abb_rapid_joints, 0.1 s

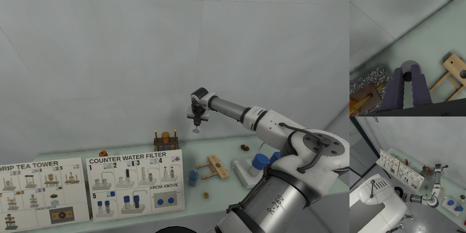R joints 63 109 -90 101 -88 74 55, 810 -118 272, 35 -9 -93, -25 -97 0, 13. Torso joints 671. Base. Camera 258 2 701, 82 2 -57, 2 -100 0
MoveAbsJ [63.3,109.2,-89.9,100.9,-88.4,73.7,54.8], vmax, fine, tool0;
g_MoveTo 12.5;
Set_torso [671.2];
Set_base [0.0,0.0,0.0];

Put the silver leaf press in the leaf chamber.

MoveAbsJ [59.9,108.7,-85.3,102.0,-88.5,78.6,57.0], vmax, fine, tool0;
g_MoveTo 0.1;
Set_base [-0.1,0.1,0.0];
